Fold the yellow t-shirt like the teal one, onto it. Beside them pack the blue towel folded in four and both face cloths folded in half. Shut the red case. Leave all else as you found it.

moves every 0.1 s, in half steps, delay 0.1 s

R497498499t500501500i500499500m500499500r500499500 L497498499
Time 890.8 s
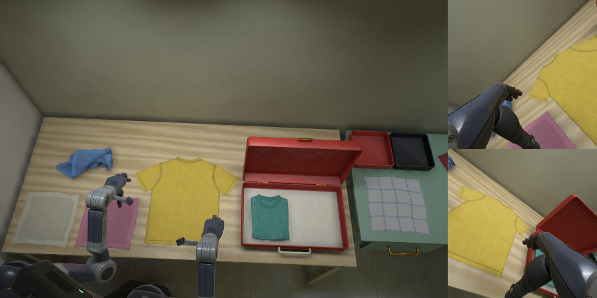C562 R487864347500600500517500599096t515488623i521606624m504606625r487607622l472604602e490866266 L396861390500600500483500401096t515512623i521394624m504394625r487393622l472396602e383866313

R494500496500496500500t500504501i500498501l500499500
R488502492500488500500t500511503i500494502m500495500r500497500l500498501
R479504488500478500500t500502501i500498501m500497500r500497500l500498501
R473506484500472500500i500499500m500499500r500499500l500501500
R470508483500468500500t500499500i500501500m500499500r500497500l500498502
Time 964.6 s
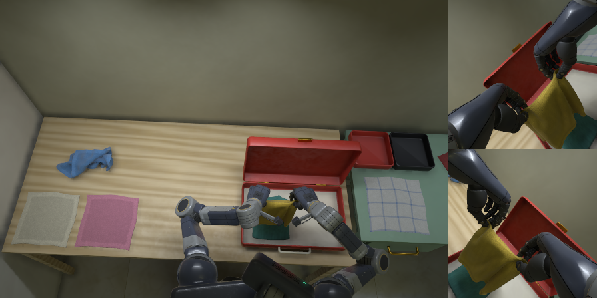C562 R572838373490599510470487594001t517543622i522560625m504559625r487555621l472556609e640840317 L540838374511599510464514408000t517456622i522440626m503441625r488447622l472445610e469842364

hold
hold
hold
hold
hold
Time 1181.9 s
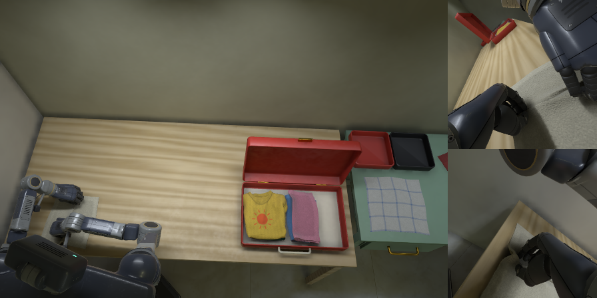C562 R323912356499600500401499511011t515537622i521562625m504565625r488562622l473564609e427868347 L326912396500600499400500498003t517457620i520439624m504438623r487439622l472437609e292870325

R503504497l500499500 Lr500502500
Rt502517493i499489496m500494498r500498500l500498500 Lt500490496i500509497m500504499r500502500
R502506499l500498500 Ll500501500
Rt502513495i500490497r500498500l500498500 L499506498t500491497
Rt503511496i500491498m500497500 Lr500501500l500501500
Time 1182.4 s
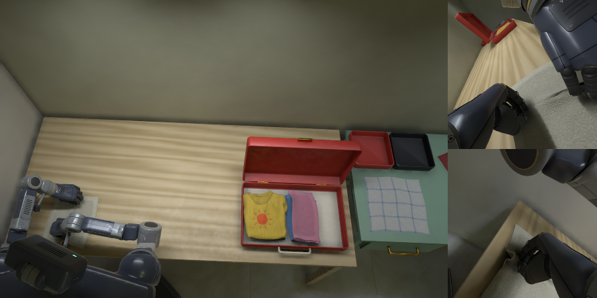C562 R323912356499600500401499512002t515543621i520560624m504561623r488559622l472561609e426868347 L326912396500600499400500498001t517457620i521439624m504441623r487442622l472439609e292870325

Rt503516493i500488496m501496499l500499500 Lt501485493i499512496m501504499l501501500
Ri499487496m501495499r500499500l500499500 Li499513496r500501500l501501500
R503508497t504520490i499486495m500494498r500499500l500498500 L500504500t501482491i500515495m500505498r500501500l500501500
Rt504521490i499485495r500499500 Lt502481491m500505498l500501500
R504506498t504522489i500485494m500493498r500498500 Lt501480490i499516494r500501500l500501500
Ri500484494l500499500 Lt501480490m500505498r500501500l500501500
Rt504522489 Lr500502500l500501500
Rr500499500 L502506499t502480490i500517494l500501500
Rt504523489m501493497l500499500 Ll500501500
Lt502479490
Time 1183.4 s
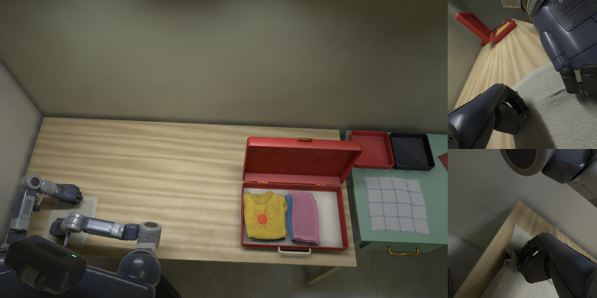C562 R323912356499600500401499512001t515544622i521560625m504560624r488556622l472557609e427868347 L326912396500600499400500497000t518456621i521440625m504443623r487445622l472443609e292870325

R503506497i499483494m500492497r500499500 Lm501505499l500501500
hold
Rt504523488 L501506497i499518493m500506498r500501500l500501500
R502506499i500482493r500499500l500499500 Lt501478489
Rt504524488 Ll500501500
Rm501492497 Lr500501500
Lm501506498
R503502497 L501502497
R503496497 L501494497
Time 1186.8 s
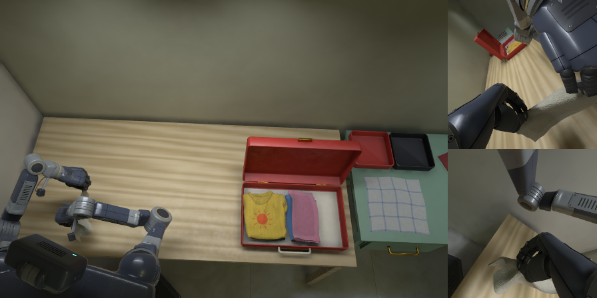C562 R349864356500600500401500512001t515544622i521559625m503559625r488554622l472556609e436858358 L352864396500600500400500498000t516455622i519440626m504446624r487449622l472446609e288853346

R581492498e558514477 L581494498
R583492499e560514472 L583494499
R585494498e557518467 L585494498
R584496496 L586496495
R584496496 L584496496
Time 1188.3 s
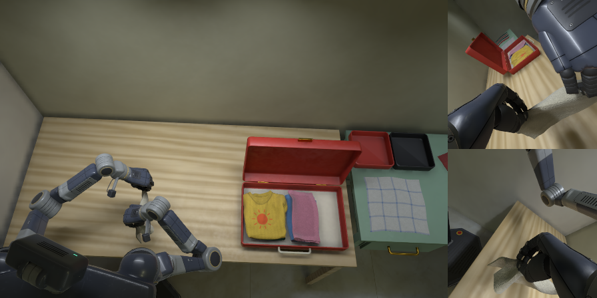C562 R416861356500600500401500512001t515544622i521559625m503559625r488554622l472556609e486860321 L419862395499600500400499498000t516455622i519440626m504446624r487449622l472446609e327842369

R556498496e533476452 L554498497
R540498497e529476462 L539498498
R523500498e522478476 L522500496
R508500498 L507498497
L499498498
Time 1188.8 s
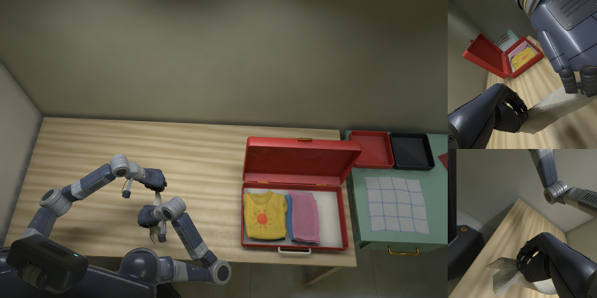C562 R428862355500600499401500512001t515544622i521559625m503559625r488554622l472556609e494854309 L431862395499600500400499498000t516455622i519440626m504446624r487449622l472446609e338838370

hold
hold
hold
hold
R497500497 L494500496
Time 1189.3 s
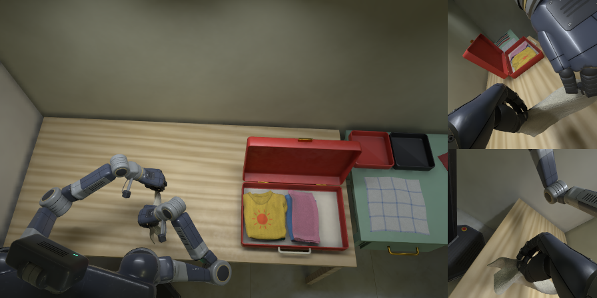C562 R428861355500600499401501512001t515544622i521559625m503559625r488554622l472556609e495854308 L431862395499600500400499498000t516455622i519440626m504446624r487449622l472446609e338838370

hold
R495498498
hold
hold
hold
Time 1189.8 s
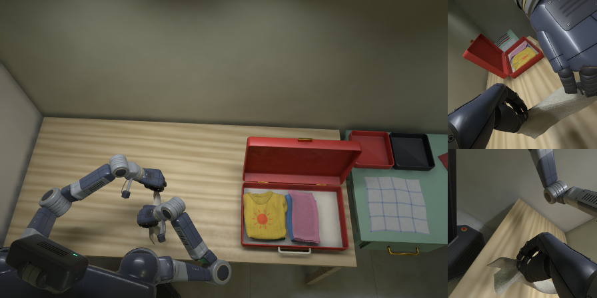C562 R427861355500600499401501512001t515544622i521559625m503559625r488554622l472556609e495854309 L430862394500600500400500498000t516455622i519440626m504446624r487449622l472446609e337838370

hold
hold
hold
hold
hold
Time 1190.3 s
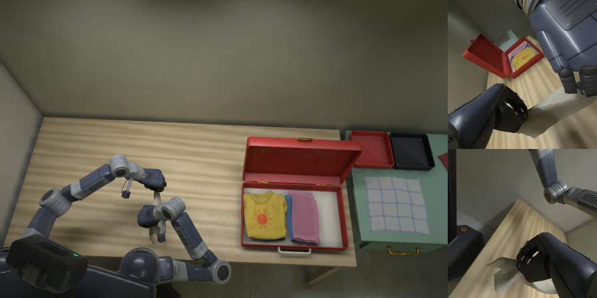C562 R428861355500600499401501512001t515544622i521559625m503559625r488554622l472556609e495854309 L430862394499600500400499498000t516455622i519440626m504446624r487449622l472446609e337838370

hold
hold
hold
hold
hold
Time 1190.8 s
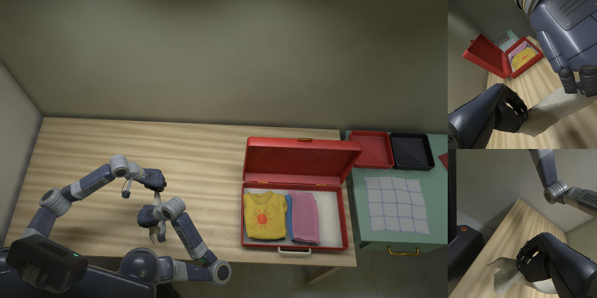C562 R428861355500600499401501512001t515544622i521559625m503559625r488554622l472556609e495854309 L430862394499600500400499498000t516455622i519440626m504446624r487449622l472446609e337838370

hold
hold
R499512498 L499510498
R499528498 L499524498
R498540496 L498538496
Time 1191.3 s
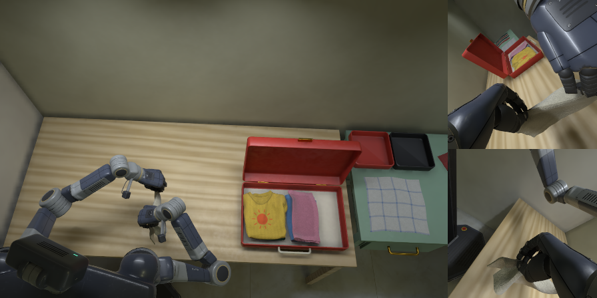C562 R428864355500600499401501512001t515544622i521559625m503559625r488554622l472556609e494854308 L430864395499600500400499498000t516455622i519440626m504446624r487449622l472446609e337839370

R498546496503500501500 L497544499
R498544496 L497542499
R498538496 L497536499501500497500
R498532496 L495530498
R497526499e492508484 L495526498
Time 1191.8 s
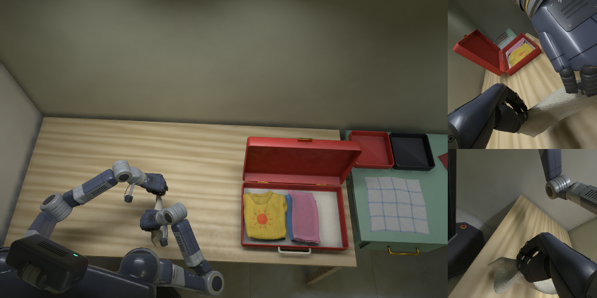C562 R428875355500600500401500512001t515544622i521559625m503559625r488554622l472556609e488862299 L430875395500600500400500498000t516455622i519440626m504446624r487449622l472446609e337845367

R493522499e496504491 L493522499
R488518499 L488518499
R487514500 L486514498
R484512499 L486512498
R481512498 L484510499
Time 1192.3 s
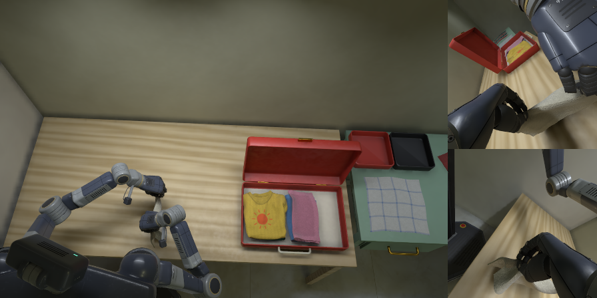C562 R426881355500600500401500512001t515544622i521559625m503559625r488554622l472556609e486864297 L428881395500600500400500498000t516455622i519440626m504446624r487449622l472446609e334848365

R482510499 L482510499
R482506499 L482508499
R482504499 L482504499
R486504498 L484502499
R489502496 L488502499
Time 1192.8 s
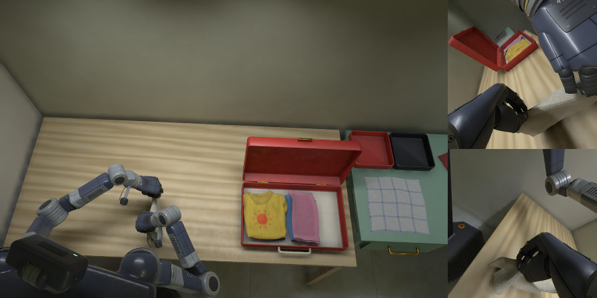C562 R421883356500600500401500512001t515544622i521559625m503559625r488554622l472556609e484865298 L424883395500600500400500498000t516455622i519440626m504446624r487449622l472446609e331851364

R492500497
L497498497
hold
hold
hold
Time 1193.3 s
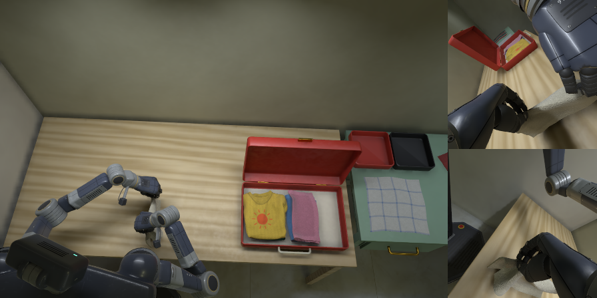C562 R420884356500600500401500512001t515544622i521559625m503559625r488554622l472556609e484866298 L423883395500600500400500498000t516455622i519440626m504446624r487449622l472446609e330851363

hold
hold
hold
hold
hold
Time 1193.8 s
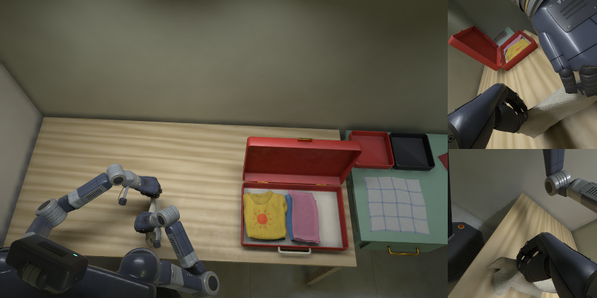C562 R420884356500600500401500512001t515544622i521559625m503559625r488554622l472556609e484866298 L423883395500600500400500498000t516455622i519440626m504446624r487449622l472446609e330851363

hold
R497502499 L497502499
R497506499 L495508498
R497510497 L495510498
R497512497 L497510499
R503510497 L502510499
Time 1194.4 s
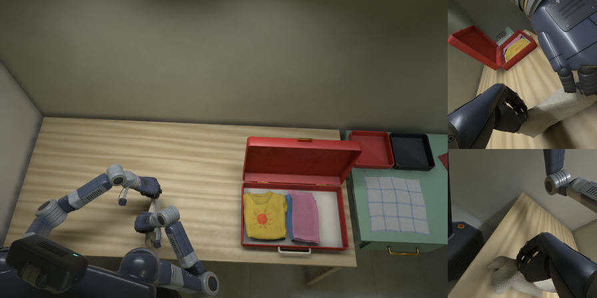C562 R420885356500600500401500512001t515544622i521559625m503559625r488554622l472556609e483866297 L422885395500600500400500498000t516455622i519440626m504446624r487449622l472446609e330852363

R510508498 L508510498
R514508498 L514508498
R518508496 L518506496500498500500
R516508497 L516506497
R512508497 L512508497500500500500
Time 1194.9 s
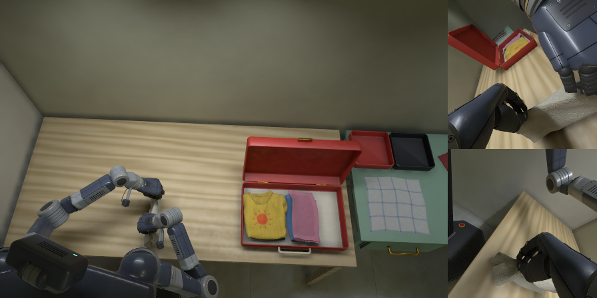C562 R423888355500600500401500512001t515544622i521559625m503559625r488554622l472556609e483866294 L425888395500600500400500498000t516455622i519440626m504446624r487449622l472446609e332852362

R507512497 L507510497
R505514497 L504512498
R502514499 L502514499
R499514498 L501514497
R499510498 L500512496
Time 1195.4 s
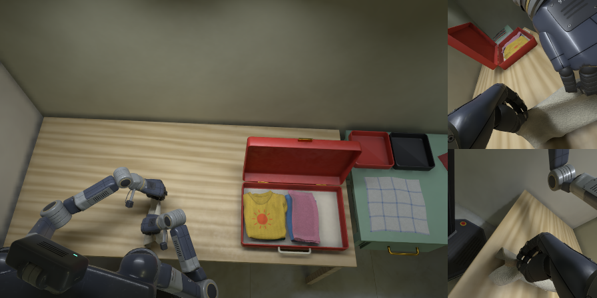C562 R426891355500600500401500512001t515544622i521559625m503559625r488554622l472556609e482866291 L428891395500600500400500498000t516455622i519440626m504446624r487449622l472446609e334853362

R499506498 L498508496
R499504498
L497500499
hold
hold
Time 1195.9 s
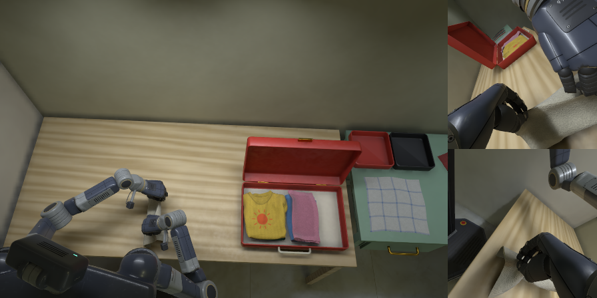C562 R426893355500600500401500512001t515544622i521559625m503559625r488554622l472556609e482866290 L428893395500600500400500498000t516455622i519440626m504446624r487449622l472446609e334854361

L499498498
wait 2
R492498497 L491498500
R486500498 L482498499
R478500499 L473500499
R473500499 L469500499e475502498
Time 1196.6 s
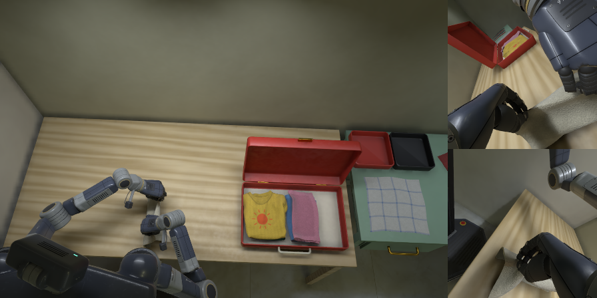C562 R424894355500600500401500512001t515544622i521559625m503559625r488554622l472556609e482866290 L426893395500600500400500498000t516455622i519440626m504446624r487449622l472446609e333854361

R473502499 L467500500
R476504500500502500500 L467502500
R476504500 L469504499
R476504500 L469502499501500502500
R475506498 L469504499
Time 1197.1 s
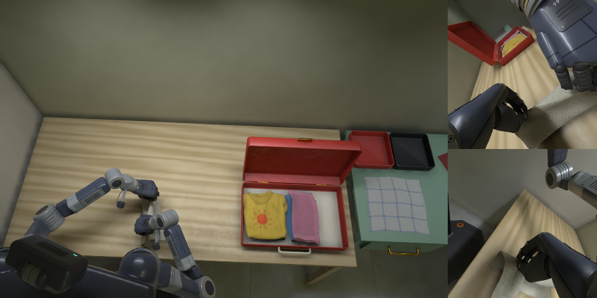C562 R418894356500600500401500512001t515544622i521559625m503559625r488554622l472556609e480868293 L417894395500600500400500498000t516455622i519440626m504446624r487449622l472446609e326856359

R477510498 L469508499
R478512499 L471510500
R478514499 L471512500
R478516499 L471516500
R479516499 L471518500
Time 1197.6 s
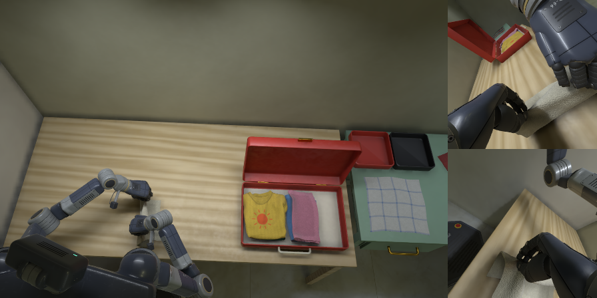C562 R412898356500600500401500512001t515544622i521559625m503559625r488554622l472556609e478870295 L410897396500600500400500498000t516455622i519440626m504446624r487449622l472446609e321859356

R482516499 L473518499
R482518499 L477518498
R484520499 L478520499
R484520499 L480522500
R487520500 L480520500
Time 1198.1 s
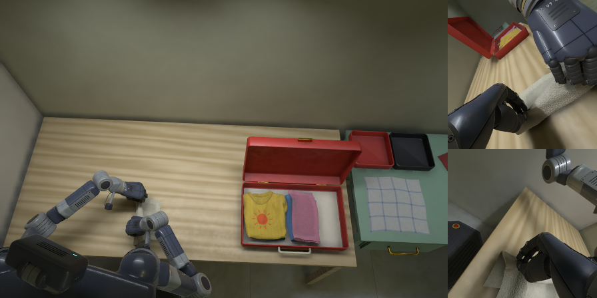C562 R407903356500600500401500512001t515544622i521559625m503559625r488554622l472556609e476871296 L403903396500600500400500498000t516455622i519440626m504446624r487449622l472446609e317862352

R488518499 L484518499
R492514497 L488516499
R495508498 L491510500
R497504499 L495504498
hold
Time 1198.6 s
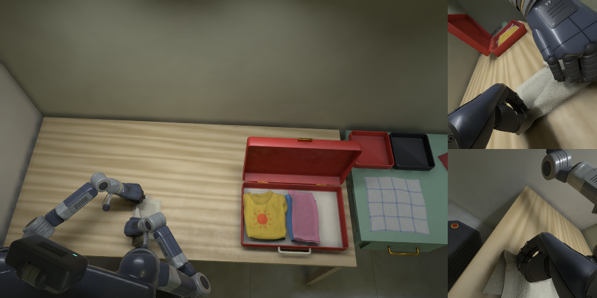C562 R405907356500600500401500513001t515544622i521559625m503559625r488554622l472556609e475872296 L400907396500600500400500498000t516455622i519440626m504446624r487449622l472446609e316864350

L499500498
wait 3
Rt503521490i499484494m501492497 Lt503479490i501519493m500505498r500499500
Rt502509496i499491497m501495499r500503500l500503500 Lt501491496i502511496m500501499r500496500l500496500
Rt500495501i499498499m501499500r500506500l500506500 Lt499506501i501503499m500496501r500492500l500493500
Rt500490502i499501500m500501500r500506500l500506500 Lt498511502i500499499m500495501r500492500l500493500
Rt500490502r500504500 Lt498512503m500495501l500495500
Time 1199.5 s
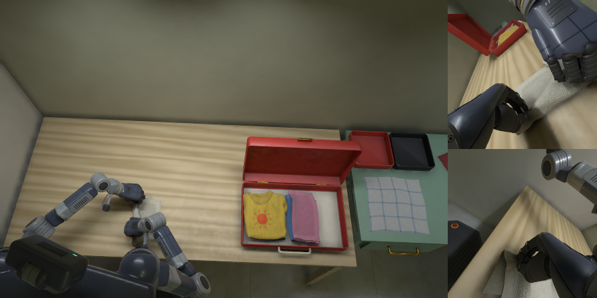C562 R405907357500600500401500512002t515542622i521559625m504559625r488557622l472559609e475872296 L400907396499600500400499498000t517457622i521441626m504444625r487444621l472443609e315865349

Rt500492502 Lm500497500l500497500
Rt500495501i500504500m500504500r500504500l501504500 Lt500505500i500496500m500496500r500496500l500495500
hold
Lm500498500
hold
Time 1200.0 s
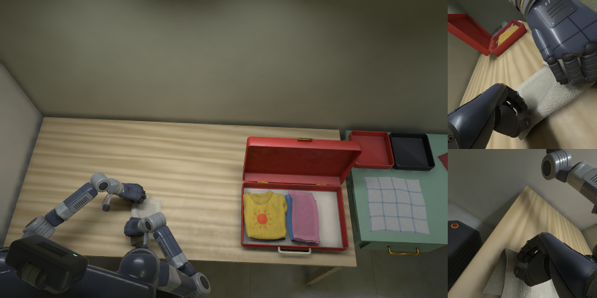C562 R405907357500600500401500512016t515531625i521562625m504562625r487562622l472565609e475872296 L400907396499600500400499498016t515469625i521438625m504437625r487437621l472435609e315865349

Rt500497500i500503500m500503500r500503500l500503500 Lt500503500i500497500m500497500r500497500l500497500
hold
hold
hold
Rt500497500i500502500m500502500r500502500l500502500 Lt500502500i500498500m500498500r500498500l500498500
hold
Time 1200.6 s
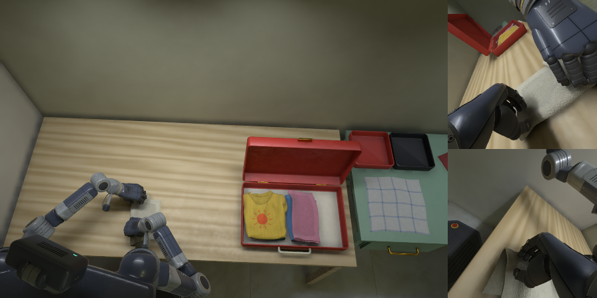C562 R405907357500600500401500512023t515528625i521566625m504566625r487567622l473569609e475872296 L400907396499600500400499498024t515473624i521434625m504434625r487433622l472431609e315865349

Ri500502500
hold
R499498498t500498500i500502500m500502500r500502500l500502500 L499496498t500502500i500498500m500498500r500498500l500498500
R499494498 L499494498
R499490498t500497500i500503500m500503500r500503500l500503500 L499490498t500503500i500497500m500497500r500497500l500497500
R499486498i500502500 L499486498
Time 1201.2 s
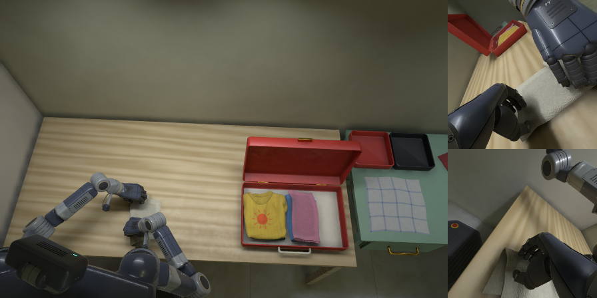C562 R405907357500600500401500512030t515524625i521569625m504570625r487570622l473572609e475872296 L400907396499600500400499498030t515475624i521431625m504430625r487430622l472428609e315864350

R499482498 L499480498m500499500
R501476497e493506508 L499474498e495488513
R504472498e493506508 L504470498
R508468498e498502510 L511468499
R522464499e505498506 L523464498
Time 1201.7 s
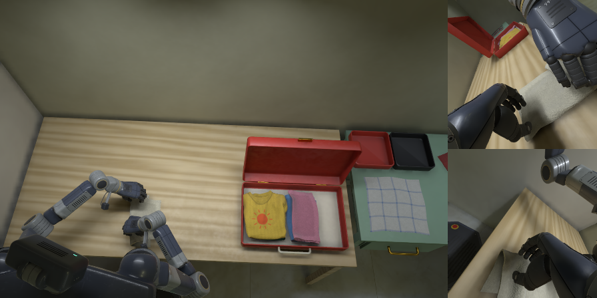C562 R405901357500600500401500512034t515522625i521571625m504572625r487572622l473574609e475873297 L400901396499600500400499497033t515477624i521429625m504429625r487428622l472426609e315862352

R535462499e510492502 L534462497
R546464499 L546462499
R555466499 L555466499
R553472500 L553472500
R543478498 L544476499
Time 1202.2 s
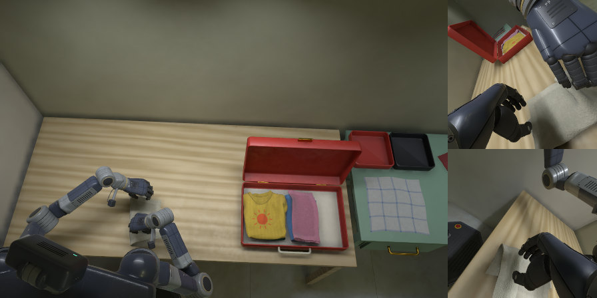C562 R414893357500600500401500512034t515522625i521571625m504572625r487572622l473574609e478870296 L409892396499600500400499498033t515477624i521429625m504429625r487428622l472426609e321857359

R528486498 L528484498
hold
R499498498
hold
hold
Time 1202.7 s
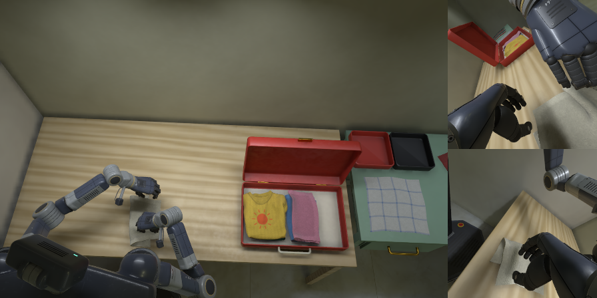C562 R422888357500600500401500512034t515522625i521571625m504572625r487572622l473574609e481868295 L417888396499600500400499498033t515477624i521429625m504429625r487428622l472426609e326854361

R504506498499506498500 L504506498
R510514498500512500500t500501500i500499500m500499500r500499500l500499500 L507514497i500499500r500501500l500501500
R515520495500518500500 L509522496t501496500i500501500m500501500
R519524493500524500500t500502500i500501500e495494452 L510528498t500499500m500502500r500501500
R517526494502526499500t500501500i500499500e513478452 L510530498499500498500t500497500r500501500l500501500
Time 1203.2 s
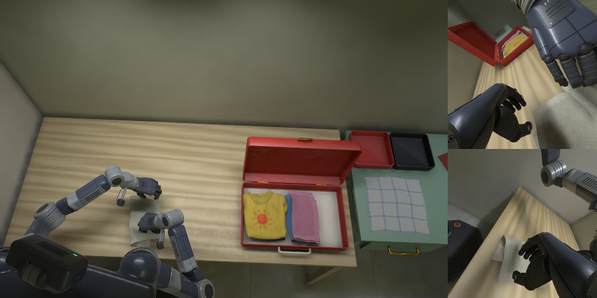C562 R424891357500600500402500521033t515523625i521571625m504571625r487571622l473573609e479869290 L419891396499600500400499498033t515476624i521428625m504429625r487429622l472427609e328855361

R518526496502526499500t500501500i500500501e541452461 L511528495t500501500i500502500r500501500l500501500
R516526497500526500500i500499500m500499500e563432473 L510526498t500497500i500501500
R514526496500526500500t500501500r500499500l500499500e562426482 L508526498t500500501i500501500m500501500r500501500l500501500
R511524495500526500500i500499500e550434488 L505524497t500498500
R507522497500524500500i500499500e536446492 L503524497t500501500i500501500r500501500l500501500
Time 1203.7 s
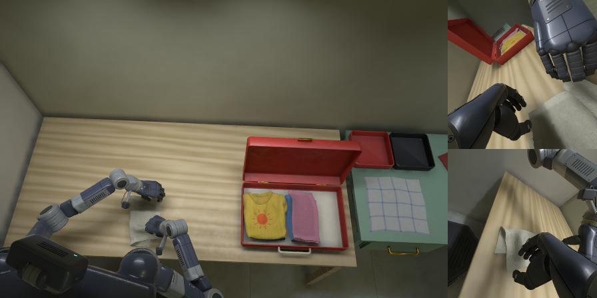C562 R429899356500600500410501544031t515524625i521570625m504570625r487571622l473573609e490855280 L422899396500600500400500498028t515474624i521431625m504431625r487430622l472428609e330857359

R504522498500520500500e522464496 L501524497
R501522497502516499500e513478499 L501522497
R501522497e510486502 L499520498
R499522498e509490509 L499520498
R499520498500500500500e510490513 L499518498
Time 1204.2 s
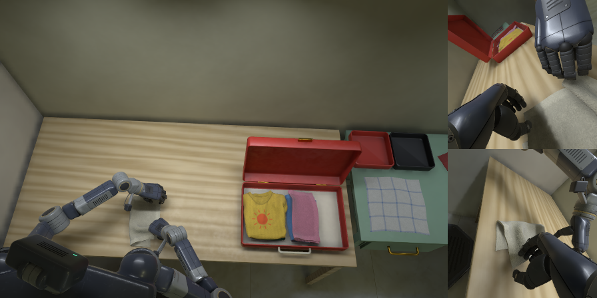C562 R431905356501600500419501558030t515525625i521569625m504570625r487570622l472572609e496846279 L423906396500600500400500498028t515475624i521432625m504431625r487431621l472429609e331858358

R499516498e510490513 L499516498500502500500
R499512498e510490513 L499510498
R499508498e508490512 L499506498
Re506494508
L497500499
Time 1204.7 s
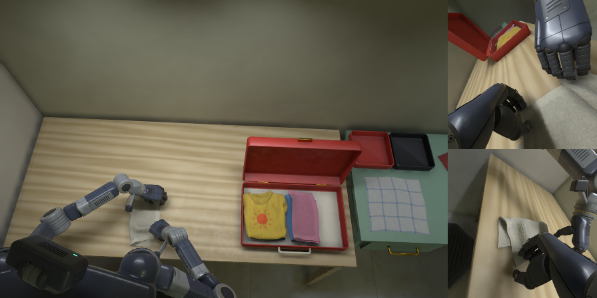C562 R431910356500600500419501558030t515525625i521569625m504570625r487570622l472572609e499843282 L423910396500600499400500498028t515475624i521432625m504431625r487431621l472429609e332859357

hold
hold
R497500499 L499498498
hold
L499500498
R499500498 L497504499
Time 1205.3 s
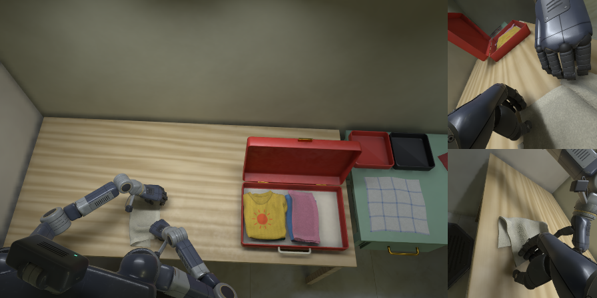C562 R431910356500600500419501558030t515525625i521569625m504570625r487570622l472572609e499843283 L423910396500600500400500498028t515475624i521432625m504431625r487431621l472429609e332859357

R499502498 L497506497
L498506496
R497500497 L499506498
R497502497 L499508498
L497510499
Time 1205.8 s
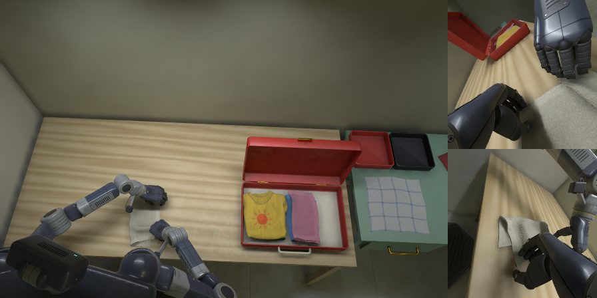C562 R431910356500600500419501558030t515525625i521569625m504570625r487570622l472572609e499843282 L423912396500600500400500499028t515475624i521432625m504432625r487431621l472429609e333860357

L497510499
R500502500 Lt500499500
Lt500497499r500505500l500505500
Lt500492499i500502500m500501500
L497508497
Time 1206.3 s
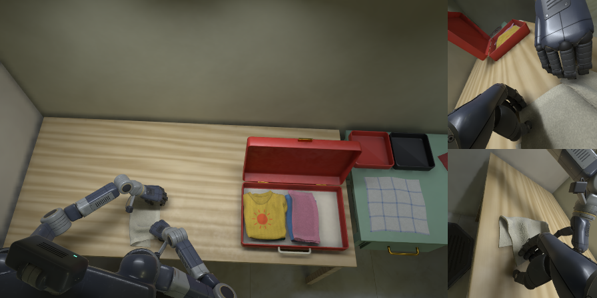C562 R431911356500600500419500558030t515525625i521569625m504570625r487570622l472572609e499843283 L423912396500600500400500498028t515475624i521432625m504432625r487432622l472430609e333860357

Rm501499500 Lt501492499i500503500m500501500
R499500498 Lt501496499m500502500r500502500l500502500
Lt501499500i500501500
Lt500501501r500502500l500502500
L497506497500500500500t500502501i500499500
Lm500500501r500501500l500502500
R497500499 L497508497r500501500
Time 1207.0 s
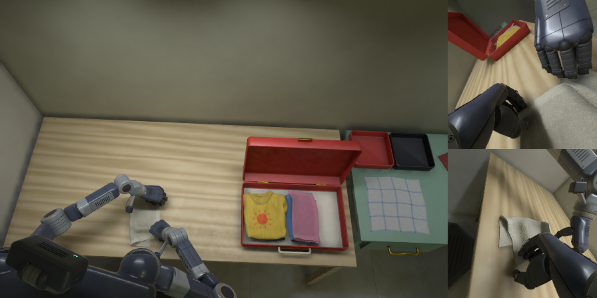C562 R431911356500600500419500558030t515525625i521569625m505569625r487570622l472572609e499843282 L423912396500600500400500498018t515468624i521434625m504435624r487438621l472436609e333860356

R497502499 Lt500503501
Rm499500501
R499502498
R499502498m499501500 Lr500501500
R500504500
Rm500501500
hold
